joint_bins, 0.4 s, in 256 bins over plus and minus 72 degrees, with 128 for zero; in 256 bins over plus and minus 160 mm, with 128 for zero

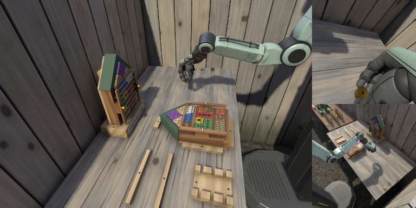R joints 3 14 90 -29 -81 51, 638 -111 138, 0 0 -100, 57 -82 0, 18, tips 19 38 148, 31 76 149, 7 75 149, -14 51 67. Torso joints 831. Base. Camera 619 780 637, 19 -78 -59, -98 -16 -10

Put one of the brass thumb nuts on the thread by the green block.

128 128 128 128 128 128 7 128 128 128 128 128 128 128 128 128 128 128 128 128 93 127 132
